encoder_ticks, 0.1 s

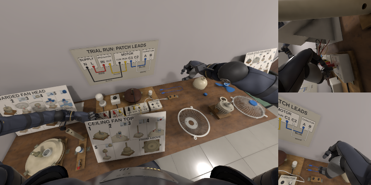R joints 74 75 -70 126 50 -52 66, 540 -250 372, 30 26 -92, 95 -1 31, 14, tips 15 26 125, 15 68 126, 7 43 74, -10 40 66, -21 40 59. L joints 67 70 -118 84 1 53 -20, 435 307 90, 65 -51 -57, 57 82 -7, 1, tips 16 -35 124, 16 -58 125, 7 -45 63, -10 -43 56, -22 -42 51. Torso joints 805. Base. Head 0 50. Camera 127 0 712, 64 0 -77, 0 -100 0
2887,2903,1254,3485,2620,1453,2794,14,15,26,125,15,68,126,7,43,74,-10,40,66,-21,40,59,2809,2849,700,3008,2063,2651,1815,1,16,-35,124,16,-58,125,7,-45,63,-10,-43,56,-22,-42,51,805,0,0,2048,2049,2616

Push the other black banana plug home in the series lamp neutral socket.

2887,2903,1253,3485,2620,1454,2793,15,15,26,125,16,68,126,7,43,74,-10,40,66,-21,40,59,2854,2844,674,3016,2010,2632,1903,0,19,-51,119,18,-42,119,7,-45,63,-10,-42,56,-21,-41,51,805,0,0,2048,2049,2615
